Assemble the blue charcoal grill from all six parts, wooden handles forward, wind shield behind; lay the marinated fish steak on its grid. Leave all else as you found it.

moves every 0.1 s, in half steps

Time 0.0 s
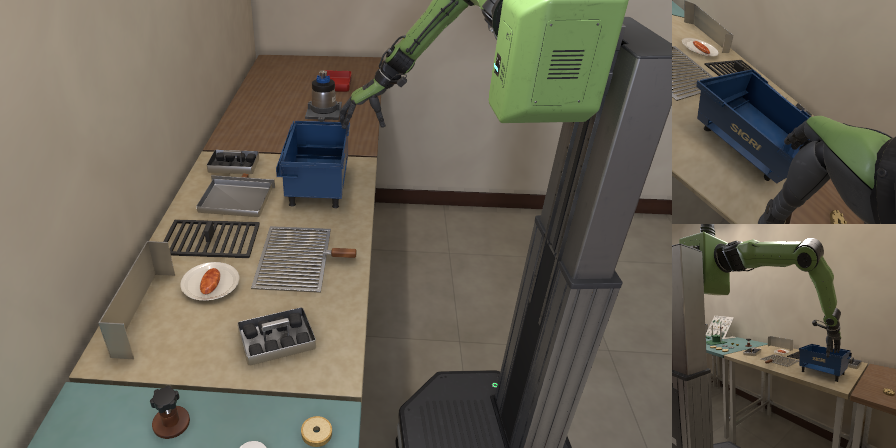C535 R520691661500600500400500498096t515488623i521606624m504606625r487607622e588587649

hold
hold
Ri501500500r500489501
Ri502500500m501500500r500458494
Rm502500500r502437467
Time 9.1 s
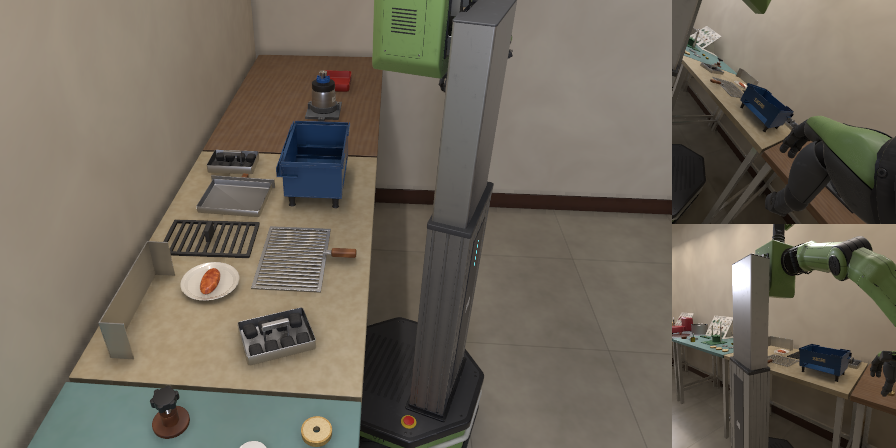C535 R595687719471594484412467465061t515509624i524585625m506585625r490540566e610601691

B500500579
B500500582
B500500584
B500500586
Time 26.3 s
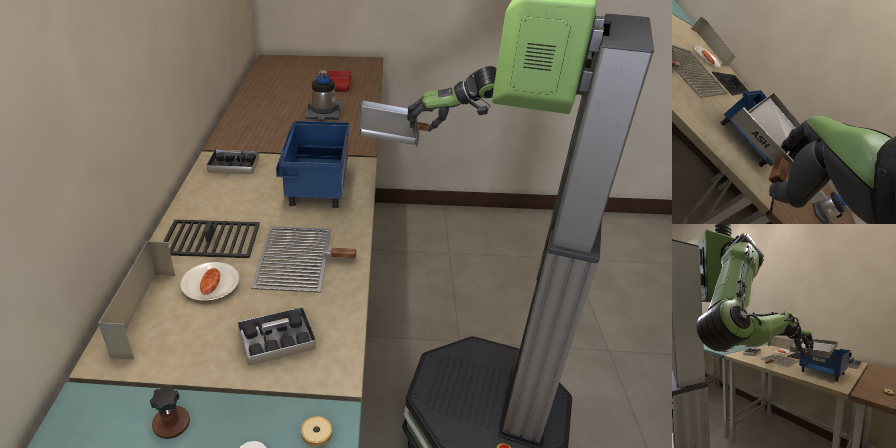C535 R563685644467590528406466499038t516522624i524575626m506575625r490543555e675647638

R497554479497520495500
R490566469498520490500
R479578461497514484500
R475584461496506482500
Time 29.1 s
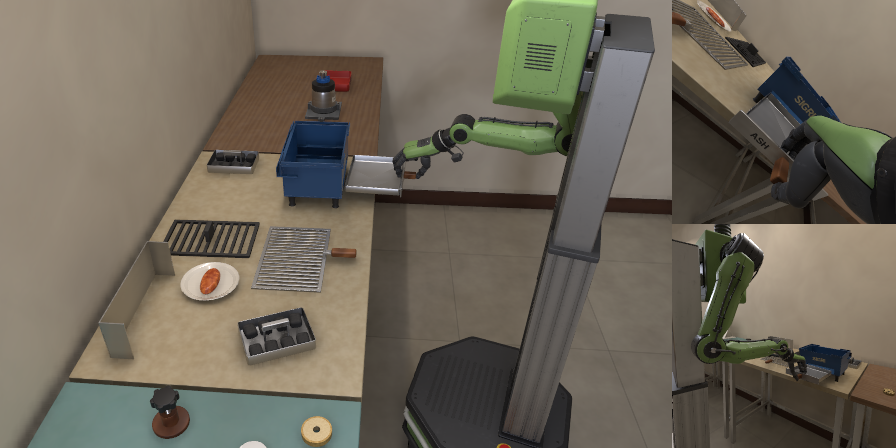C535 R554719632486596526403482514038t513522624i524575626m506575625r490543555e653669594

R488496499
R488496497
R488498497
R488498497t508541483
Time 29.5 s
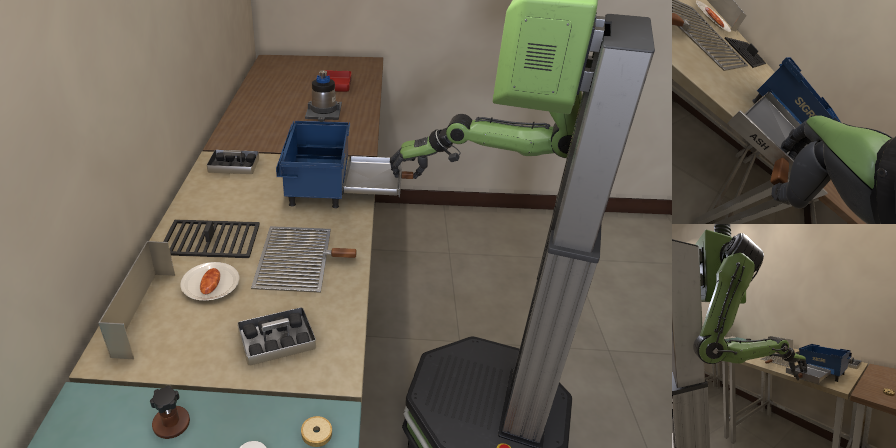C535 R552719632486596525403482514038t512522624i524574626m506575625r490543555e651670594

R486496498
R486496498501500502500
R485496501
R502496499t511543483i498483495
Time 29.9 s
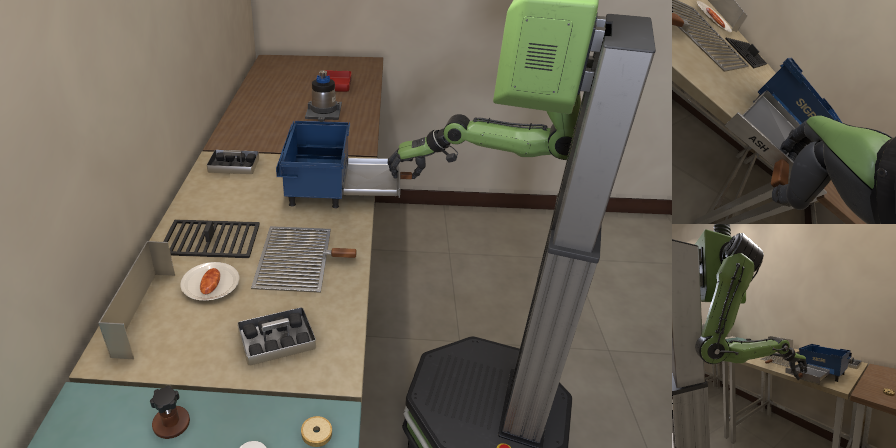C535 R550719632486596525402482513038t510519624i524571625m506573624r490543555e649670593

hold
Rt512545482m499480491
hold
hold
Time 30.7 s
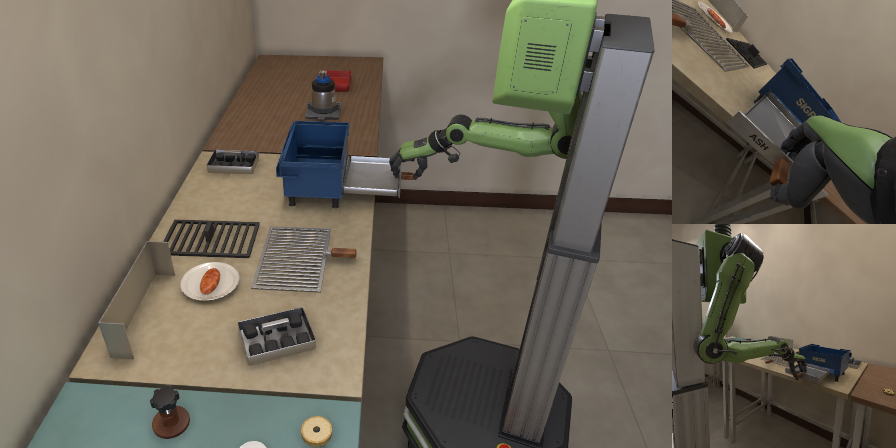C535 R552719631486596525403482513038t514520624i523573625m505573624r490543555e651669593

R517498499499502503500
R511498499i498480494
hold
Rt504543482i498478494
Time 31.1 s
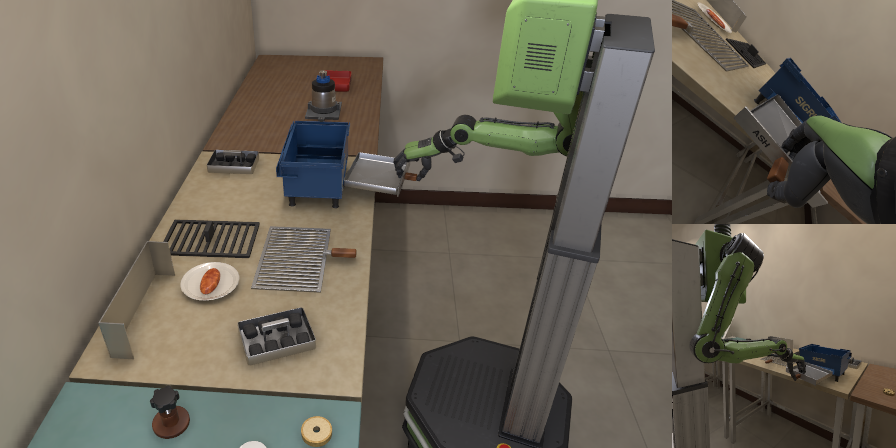C535 R555719631486596525403482514038t518521624i523574625m505573624r490543555e654669593

hold
hold
Rt503543483m501480492
R500498500
R498498501502498499500
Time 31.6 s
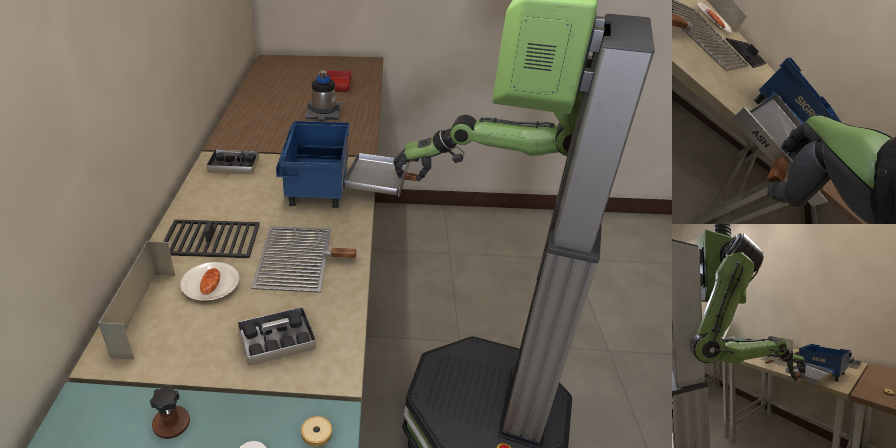C535 R555719631486596525403482514038t518521624i523574625m507573624r490543555e654669593

R498498501504496498500t502542482
R498496501505496496500
R498496501503496496500
R498496501504496498500
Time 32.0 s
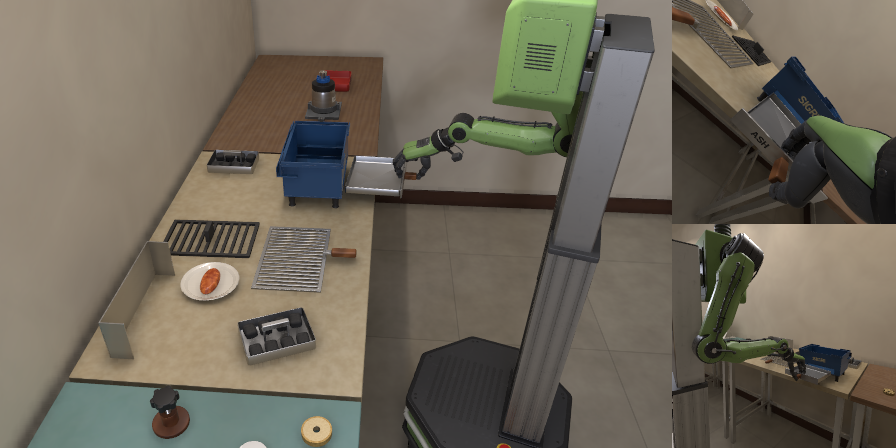C535 R555719632489596527402486511038t515521624i523574625m507574625r490543555e652669594

hold
R499496498
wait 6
R501498497
hold
hold
hold
R500496500499502503500
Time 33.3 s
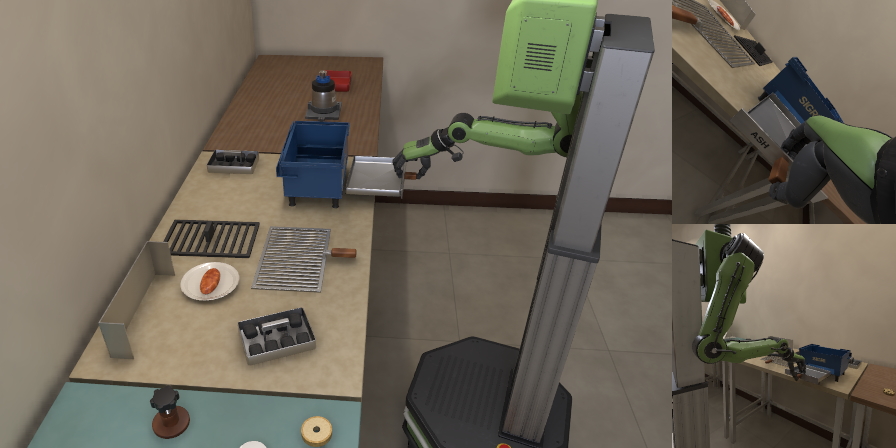C535 R555719632489596527402486510038t515521624i523574625m507574625r490543555e652669594

R502496504498504505500
R503496505499504507500t504542483i499479494
R504498503498504505500
hold
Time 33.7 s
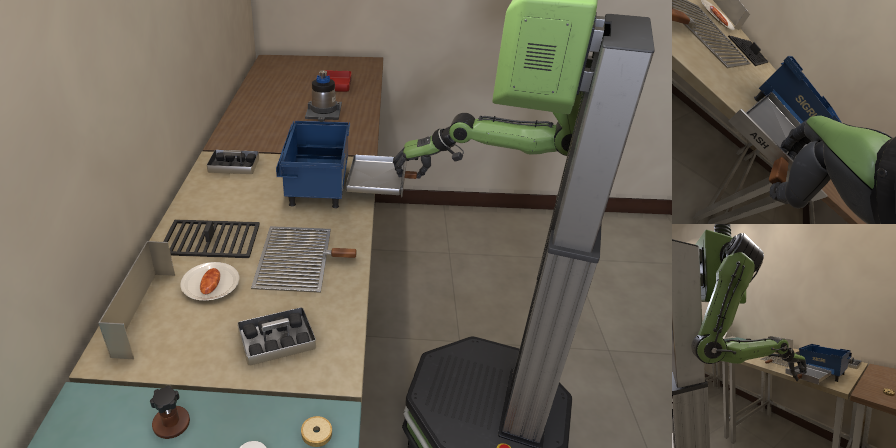C535 R555719633487596526402483513038t514521624i525574625m507575625r490543555e654669595

R500498500
Rm498477490
hold
hold
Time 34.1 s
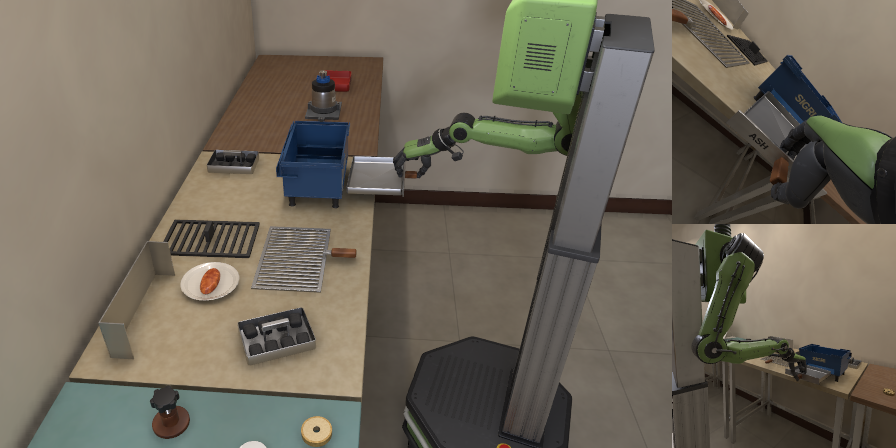C535 R555719633487596526402484513038t513521624i525574625m507575625r490543555e654669595

R501498502500500504500
R499498507501502506500t508542483
R501500511499504507500
R497500508
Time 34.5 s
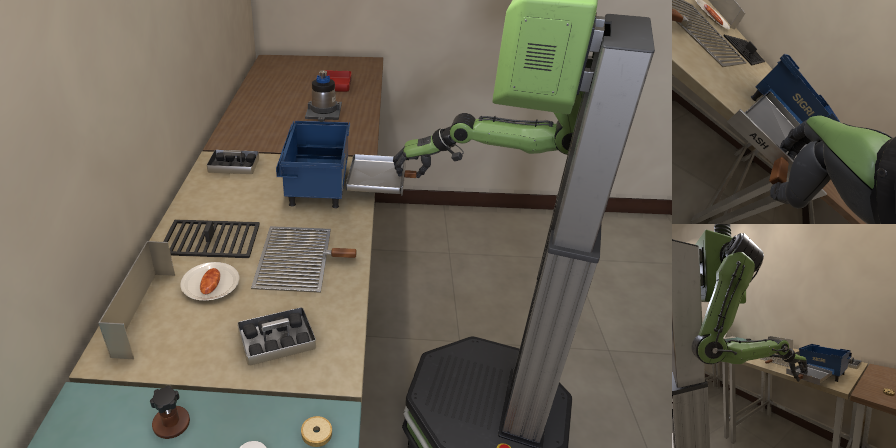C535 R555719635486595526403481515038t514521624i525574625m507575625r490543555e654669597

R493498503
R489496501
R488496499
R488498497
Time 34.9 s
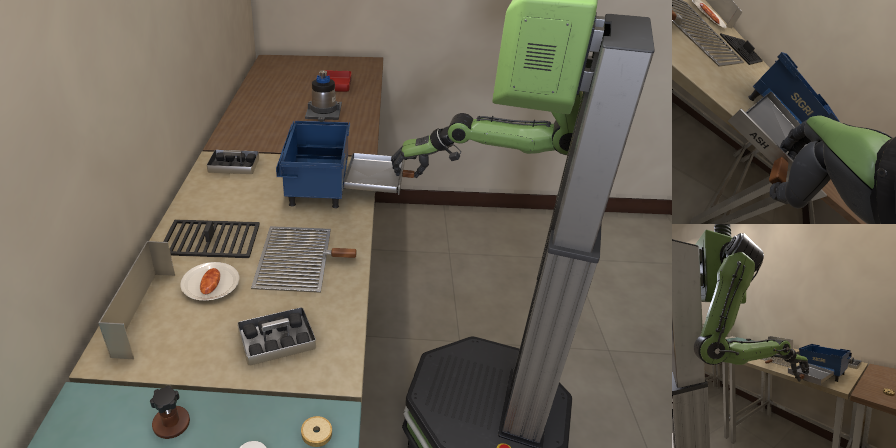C535 R553719635485595526403481515038t515521624i525574625m507575625r490543555e653669597

R489498496
R488498494
R488498494501498502500
R489498496
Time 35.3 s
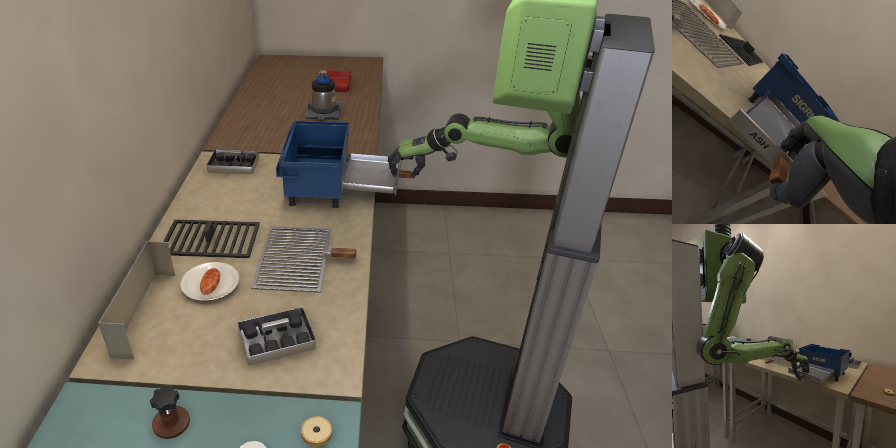C535 R550719635485595526403481515038t515521624i525574625m507575625r490543555e650670596

R490498498
R488496499
hold
hold
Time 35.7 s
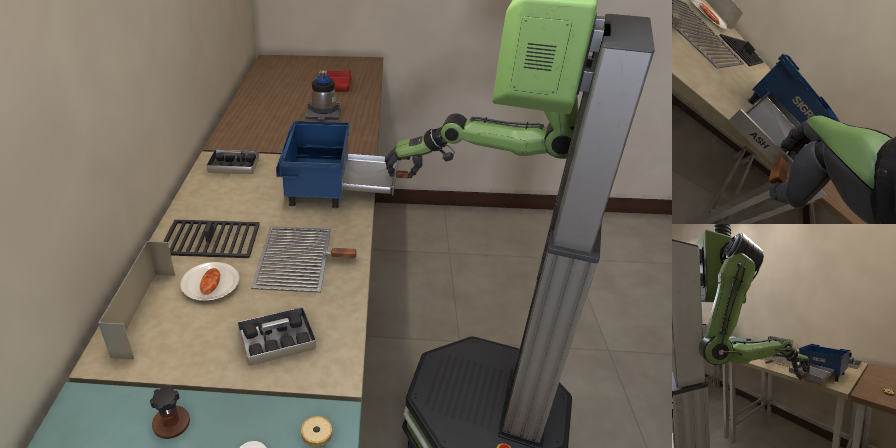C535 R549719635485595526403481514038t515521624i525574625m507575625r490543555e648671596

R499498498
hold
hold
R491496500
R479498503501498502500
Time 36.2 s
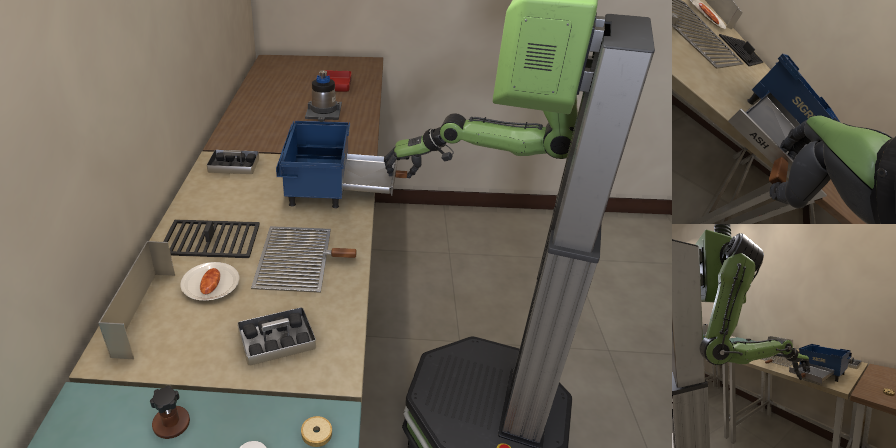C535 R547719635485595526403481514038t515521624i525574625m507574625r490543555e647671596

R464498508503498501500t508542483
R454500511503496501500
R446498512
R444500513501498502500
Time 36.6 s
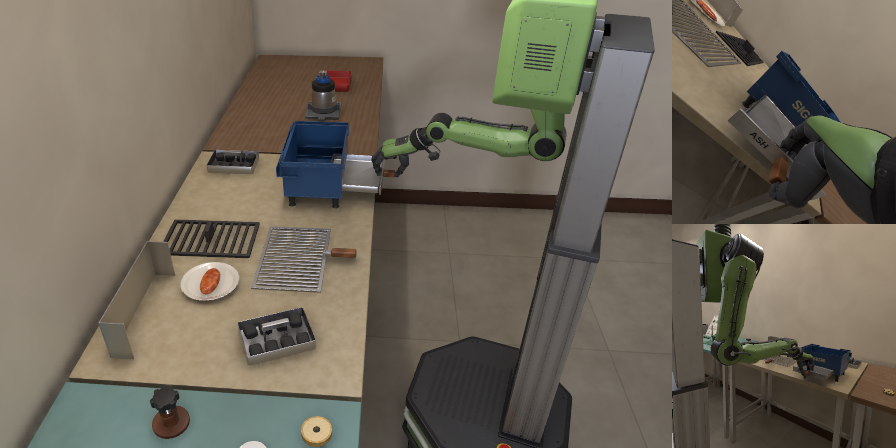C535 R537720637485595527402481512038t515521624i525574625m507574625r490543555e638674598

R442498512501498502500
R443498511501498502500
R449496509
R457496507499498503500
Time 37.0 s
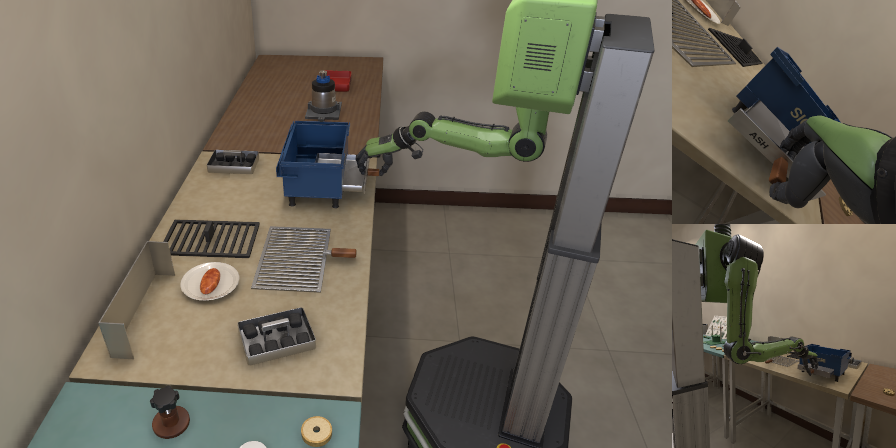C535 R526720639485595527402482510038t515521624i525574625m507574625r490543555e627675600

R469496504
R479496503
R489498501
hold
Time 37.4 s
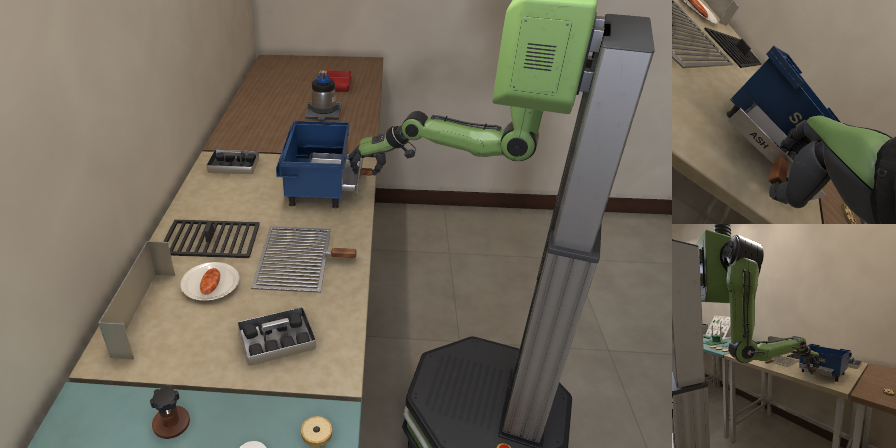C535 R522720640485595527402481509038t515521624i525574625m507574625r490543555e622676601

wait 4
R503498501
R504498503
hold
hold
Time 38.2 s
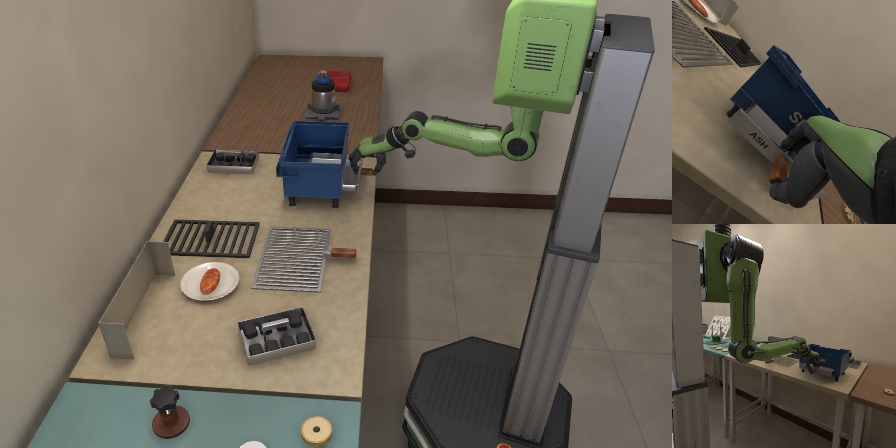C535 R522720640484595527402481509038t515521624i525574625m507574625r490543555e622676601

R500498500500500500500t507537487i497482496m498481493
Rt503516497i498492499m499492498
R501498502t500499500i500501500m500501500
Rt500499500i501502500m501502500
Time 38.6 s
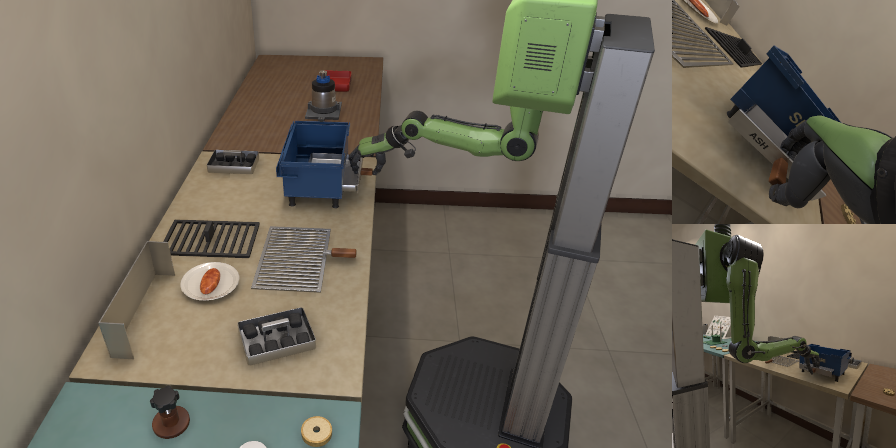C535 R522720640485595527402482509042t515519624i525575626m507576625r490543555e621676601

Rt500498500i501503500m500503500
Rt500497500i500504500m500503500
Rt500491500i499507500m500507500r500498504
Rt500494500i499504500m499504500r500497506
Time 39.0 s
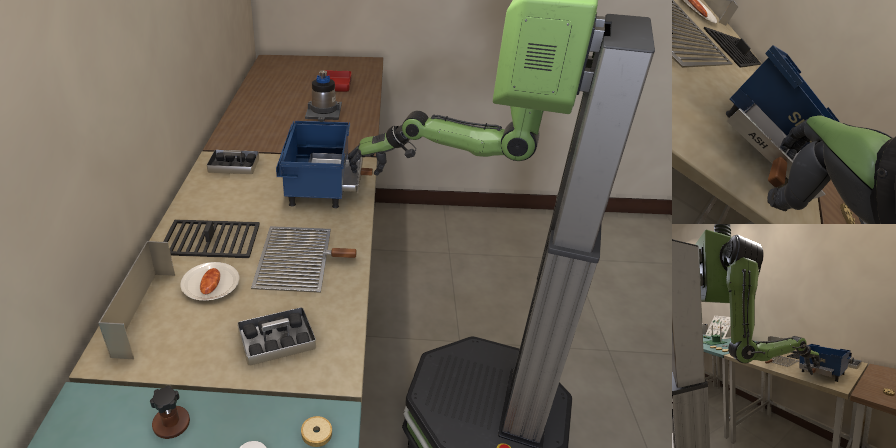C535 R522719640484595527402481510054t515513624i525581626m507582625r490542558e622676601

Rt500498500i499501500m499500500r500497507
Rr500499506
hold
R501490497502500504500i500499500
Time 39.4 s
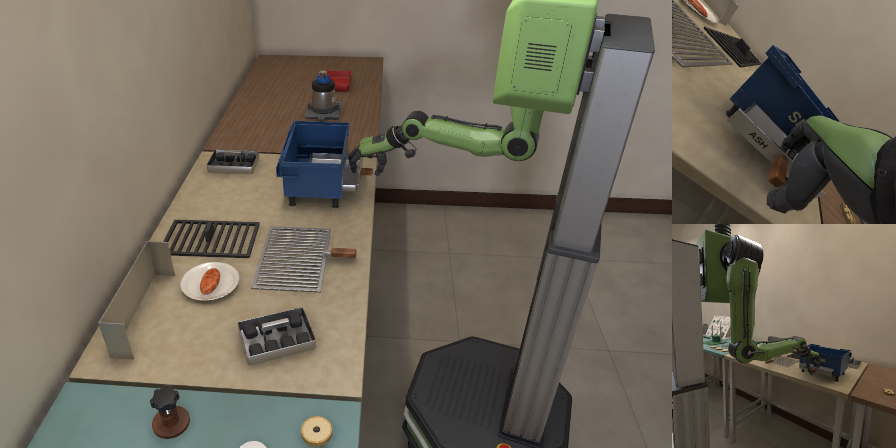C535 R522719640484595527402481510054t515512624i524581626m506580625r490540565e622676601

R504480494503500507500r500500501
R510480493503502516500r500500501
R520486495504506522500t500503500i500497500m500498500
R530496497505506529500t500511500i500489500m500489500
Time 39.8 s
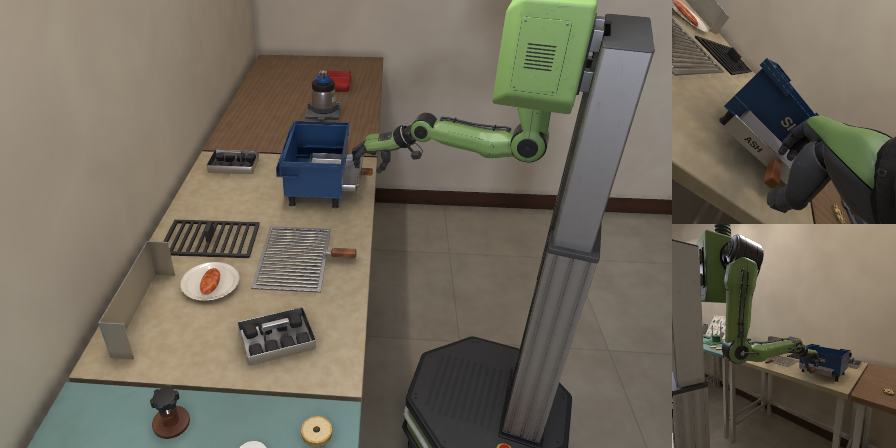C535 R524716639473592530406468511050t515514624i524579626m506579625r490540566e627675599

R534504497507506530500t500512500i500488500m500488500
R540512496509502529500t500511500i500487500m500488500
R544516495512500525500t500510500i499501499m500488500
R541522494511500523500t500510500m500489500
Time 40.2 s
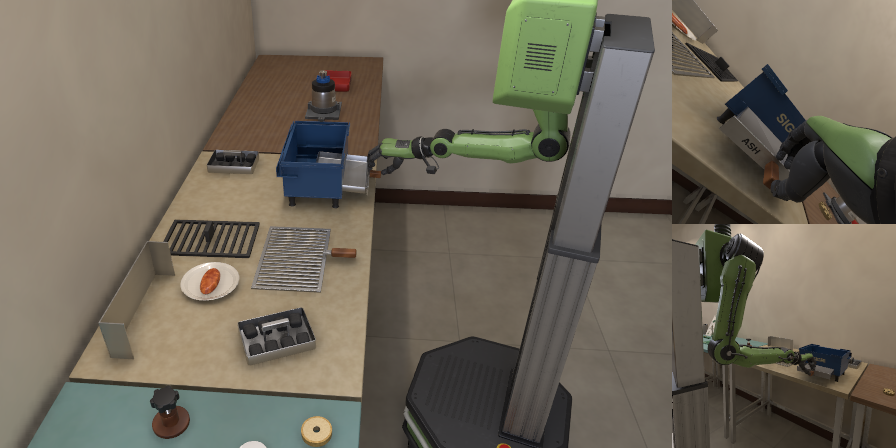C535 R532718639456582536414450510024t515528625i524571625m506562625r490540566e640673596

R531524494511500523500t501510497i499490498m500497498r500500499
R518530496509500523500t501509496i499484498m500498497r500500498
R505532497506500522500t500498501i500497501m500499501r500500501
R486522502501502515500t499496502i501500501r500500501
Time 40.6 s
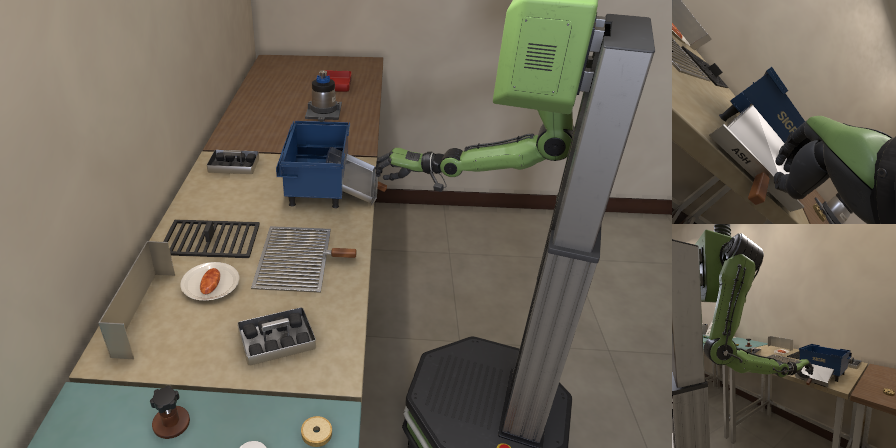C535 R535724638444572540423436507012t515534623i523562625m506559625r490540566e643672596

R467506505495502507500t500498502i501498501
R454496506491502504500t500503501m500499500
R453496504t501508498i499496499m500495498
R455496504500500500500t503525491i498490496m499487494r500500497
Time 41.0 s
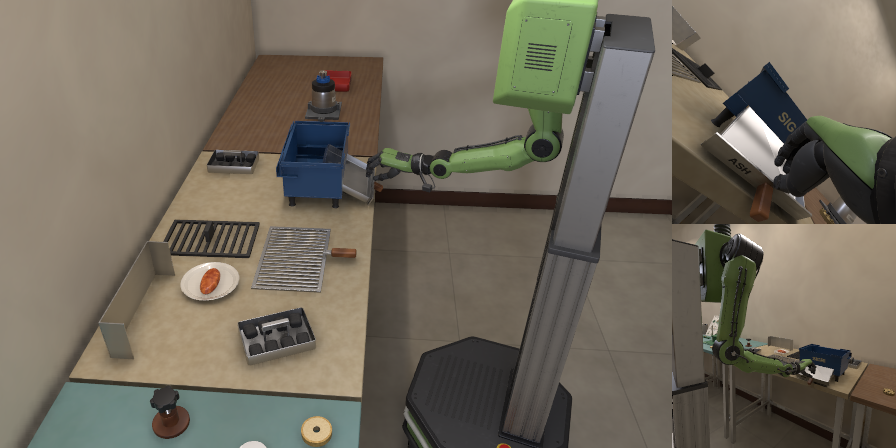C535 R526723639442572538425434510006t513535624i523557625m506555624r490540566e636674597

R456496501507498497500t502504499i500499500m500501500r500500501
R463498502509498496500r500500501
R474498501t501494503
R479504503504500498500t503497502m500502501
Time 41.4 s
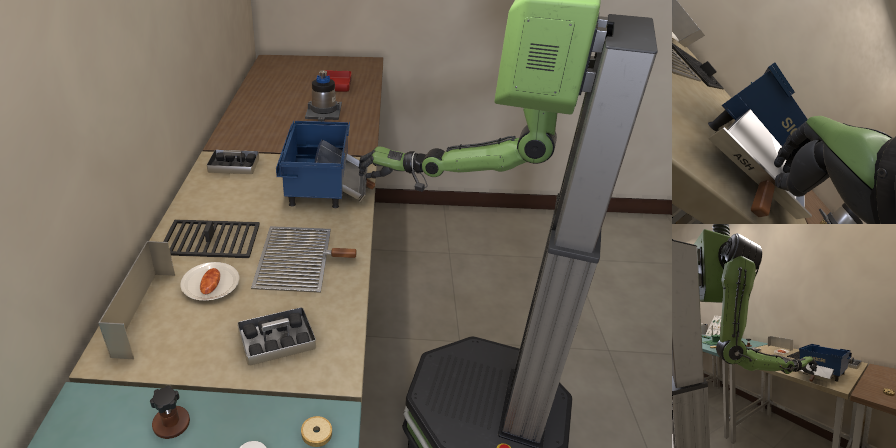C535 R522722638443571541424435507008t512535624i524557625m506557625r490540566e631675597

R485508505502500499500
Rt505501500
Rt506502500
R487510506t507503500
R486502509498500501500
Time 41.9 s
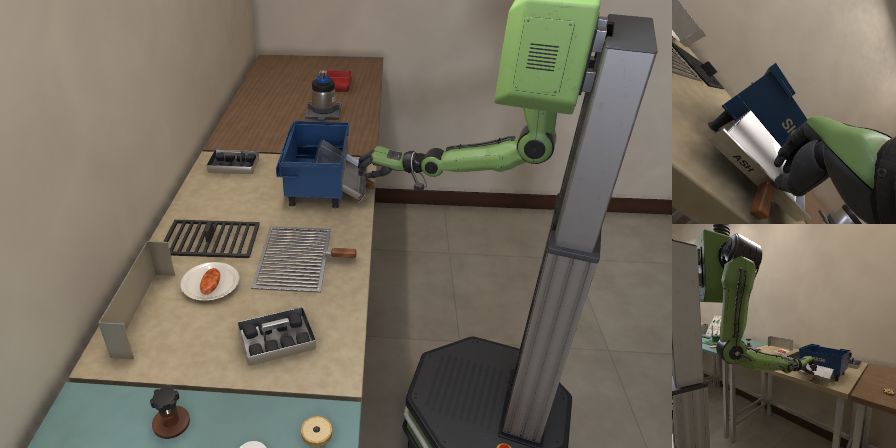C535 R521721638443571541424436506009t512533625i524557625m506557625r490540566e630675596

R485490510495500503500t508504500
R483482510494502505500t508506499
R482476509494502505500t507509498
R481472507t506514497
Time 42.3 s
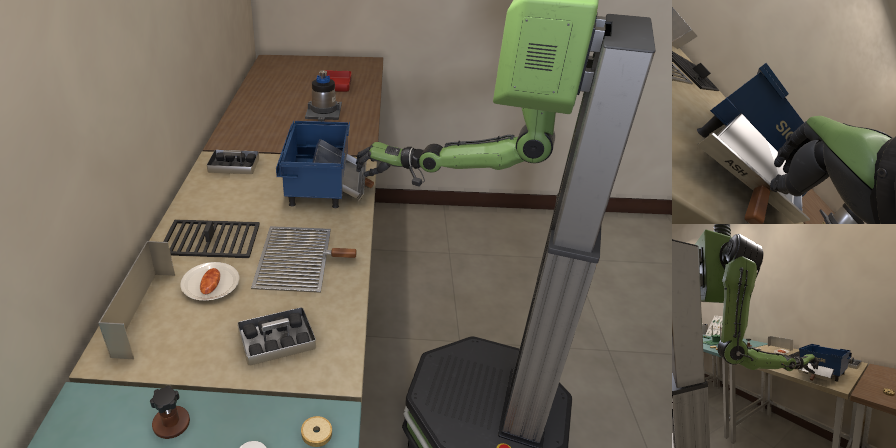C535 R519718640442572539425435510011t517531626i524557625m506557625r490540566e630675597

R486472502497500504500t504511497
R490472502495502503500t503508498
R493474503493502503500t502504499
R497478504493502503500t498499500
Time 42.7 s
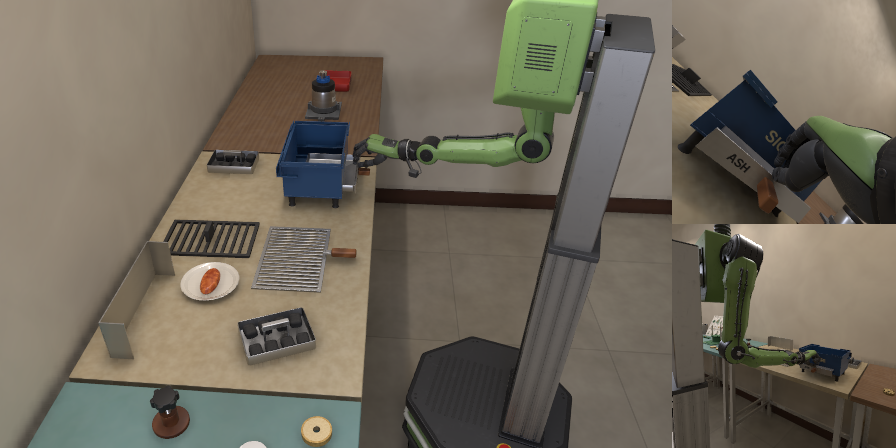C535 R517712640441572537426434513001t520541623i524557625m506557625r490540566e630675597

R503480501493502503500t497497501
R504486500495502503500t496495501
hold
hold
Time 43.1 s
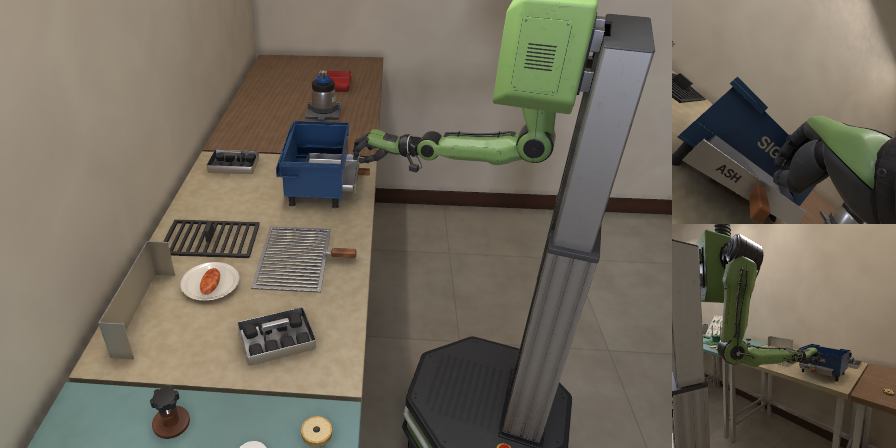C535 R517709641440573534427433516005t516537624i524557625m506557625r490540566e631675597

R500502500500500500500
hold
R500500500
R504500500
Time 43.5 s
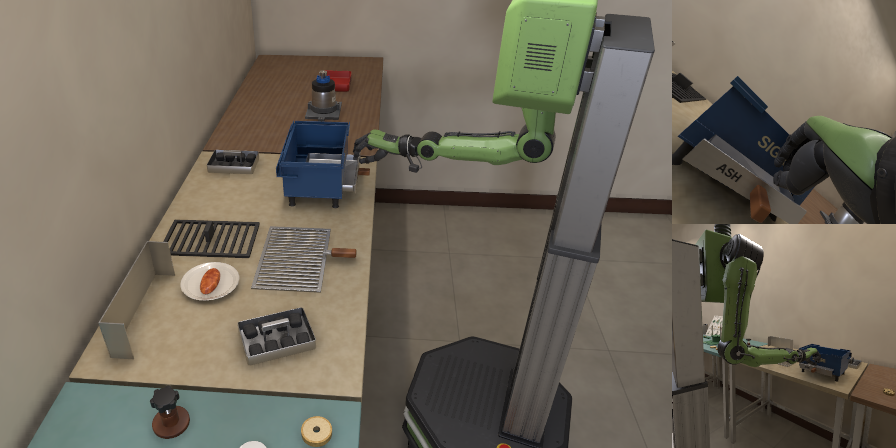C535 R517709641440573534427433516006t515537624i524557625m506557625r490540566e631675597

R517502499504500498500
R533506495505498497500
R549508492507498497500
R557516490511498495500
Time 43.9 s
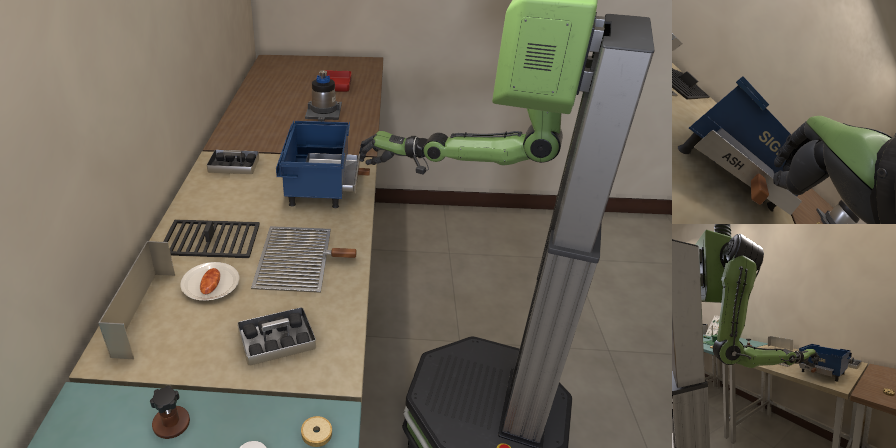C535 R524711640441573536426434513006t515537624i524557625m506557625r490540566e637674597

R555528489513498494500
R542540491511498495500
R522544494507498497500
R505540497
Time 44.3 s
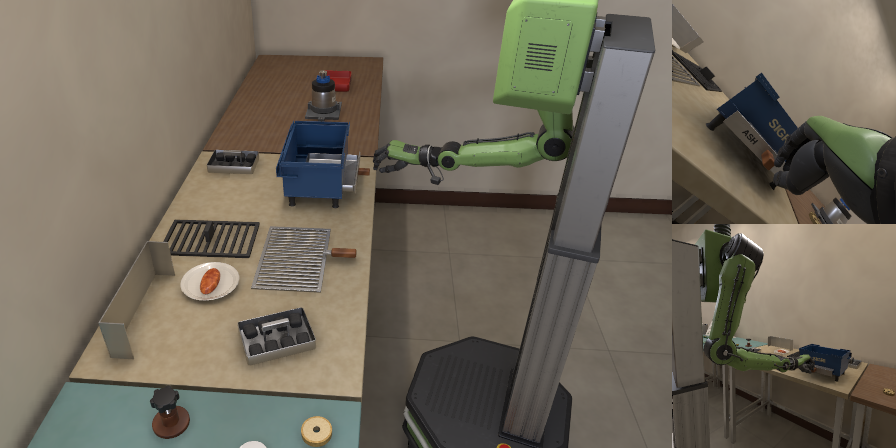C535 R533718638443572541424436507006t515537624i524557625m506557625r490540566e643672596

R497530499502500499500
R497520499
hold
R500502500
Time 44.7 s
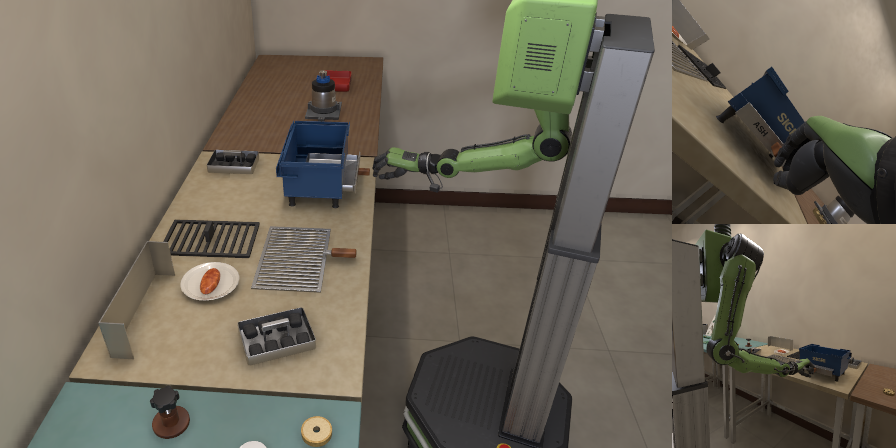C535 R533722638443571541424436506006t515537624i524557625m506557625r490540566e641673596

hold
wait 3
R499500498
hold
hold
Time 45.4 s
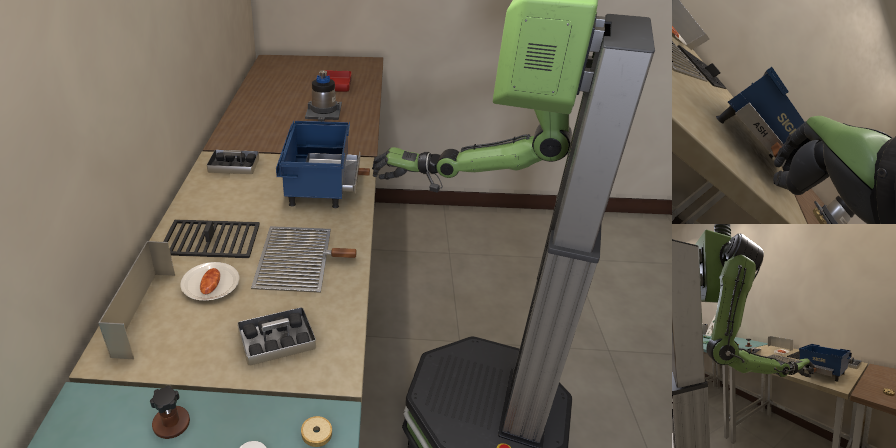C535 R532722638443571541424436506006t515537624i524557625m506557625r490540566e641673596

hold
R488500503496500502500
R476498505491502504500
R468498507489502505500
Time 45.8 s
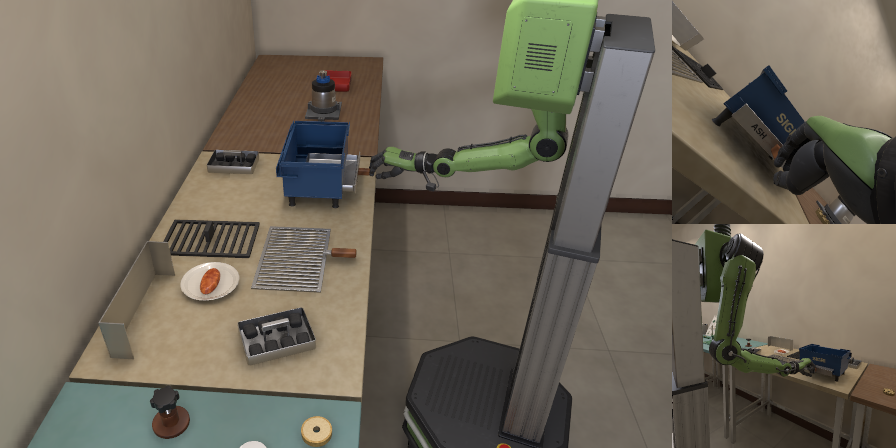C535 R529722639442572539425435510006t515537624i524557625m506557625r490540566e639674597

R465502506
R461502503502500499500
R462500500509498496500
R471500499509498496500
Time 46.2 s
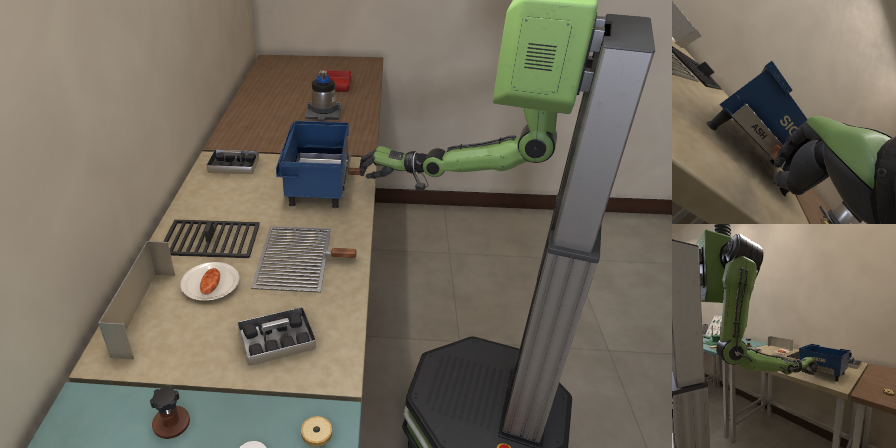C535 R522722639443571540424435508005t515537624i524557625m506557625r490540566e632675597

R479500499505498497500
R489500501
hold
R496502500i501503501m500502501
Rm500503501
R498502501
